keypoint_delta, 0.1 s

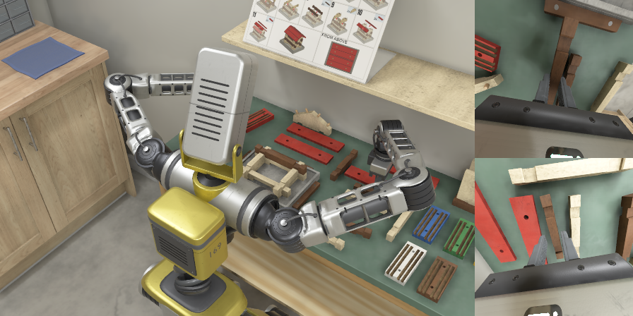R 380 1141 1142, 0 100 0, -52 0 -85, 28. L -115 1142 1405, 2 100 -2, -62 -1 -79, 17. Base. Camera 1198, -3 66 75, 100 4 0

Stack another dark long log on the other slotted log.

R500500500 L524475469515500503495500476 B500500500
